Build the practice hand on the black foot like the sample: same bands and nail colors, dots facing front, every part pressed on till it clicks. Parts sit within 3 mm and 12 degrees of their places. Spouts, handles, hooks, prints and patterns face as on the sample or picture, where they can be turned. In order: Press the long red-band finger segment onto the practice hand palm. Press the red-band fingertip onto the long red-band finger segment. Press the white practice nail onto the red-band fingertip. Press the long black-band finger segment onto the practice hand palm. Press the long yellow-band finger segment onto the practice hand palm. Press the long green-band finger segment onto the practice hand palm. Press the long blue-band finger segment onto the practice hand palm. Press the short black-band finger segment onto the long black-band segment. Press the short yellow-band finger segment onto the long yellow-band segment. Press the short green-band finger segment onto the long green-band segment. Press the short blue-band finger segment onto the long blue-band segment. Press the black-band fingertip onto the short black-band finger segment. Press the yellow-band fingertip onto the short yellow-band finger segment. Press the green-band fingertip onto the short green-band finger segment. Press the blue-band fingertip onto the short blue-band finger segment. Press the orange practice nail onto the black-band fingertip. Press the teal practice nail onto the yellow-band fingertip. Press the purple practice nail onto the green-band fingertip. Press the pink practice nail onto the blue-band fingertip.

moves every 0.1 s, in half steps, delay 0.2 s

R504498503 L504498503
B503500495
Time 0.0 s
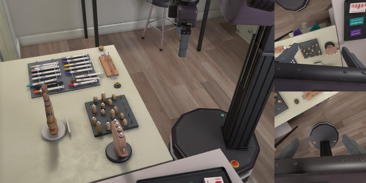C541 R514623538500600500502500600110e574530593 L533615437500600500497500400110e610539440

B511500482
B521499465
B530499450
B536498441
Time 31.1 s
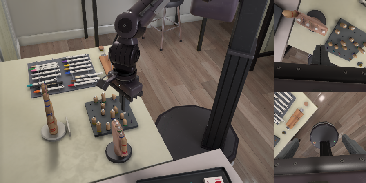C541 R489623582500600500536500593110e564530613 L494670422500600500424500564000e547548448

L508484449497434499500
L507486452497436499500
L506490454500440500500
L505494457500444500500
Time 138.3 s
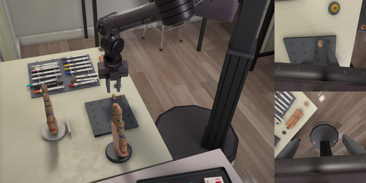C541 R489623582500600500536500593110e565530613 L481696477500600500598500520028e527585437

L504520500
L503528501
L501530502
L503526501
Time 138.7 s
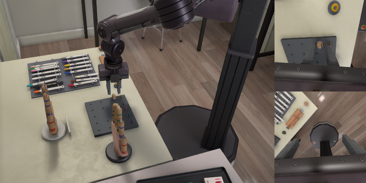C541 R489623582500600500536500593110e565530613 L481701477500600500598500520028e527589437

L503518501500500500500
L503506501
L503500501
L503498501500500500472
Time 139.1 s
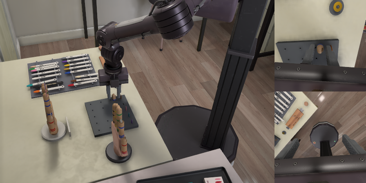C541 R489623582500600500536500593110e565530613 L481705477500600500598500520028e527594436

hold
hold
hold
hold
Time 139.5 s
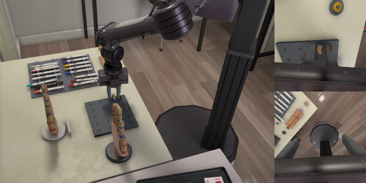C541 R489623582500600500536500593110e565530613 L481705477500600500598500520016e527594436

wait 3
L502486499
L504472498
L506460490
L508452476500498500500
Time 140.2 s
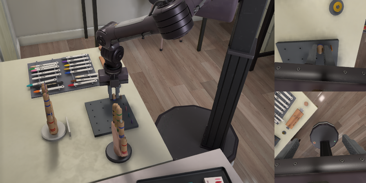C541 R489623582500600500536500593110e565530613 L481703477500600500598500520016e527591436

L510444461
L510440454501498502500
L511436447500496500500
L512432440500496500500
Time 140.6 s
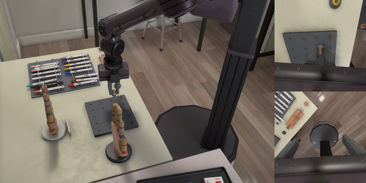C541 R489623582500600500536500593110e565530613 L482693471500600500598500521016e530571440

L514428435500496500500
L515428432500496500500
L516428429500496500500
L514428426500496500500
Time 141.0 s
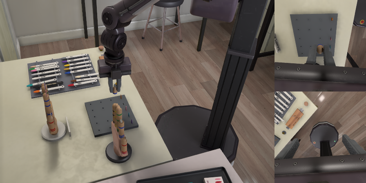C541 R489623582500600500536500593110e564530613 L484678457500600500597500524016e540555444

L514430426500494500500e537470515
L515434425499494498500
L515438425499496498500
L514442426500496500500
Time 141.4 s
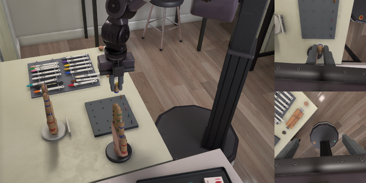C541 R489623582500600500536500593110e564530613 L487662440500600501596500528016e550546449

L514450430500496500500
L515456432498496501500
L514466435498496501500
L513476437500496500500
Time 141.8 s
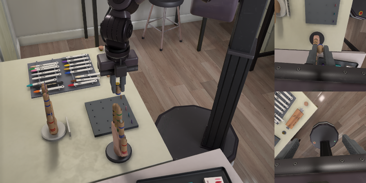C541 R489623582500600500536500593110e564530613 L489650424500600501595500531016e553543452

L512488444500496500500
L511500452500496500500
L510514463
L508526471498498501500
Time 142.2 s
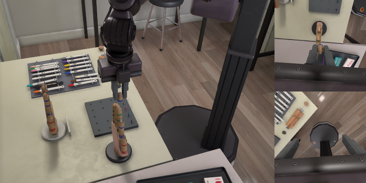C541 R489623582500600500536500593110e564530613 L491646410500600501594500534016e550543451

L506536486
L503538496
L503526501
hold
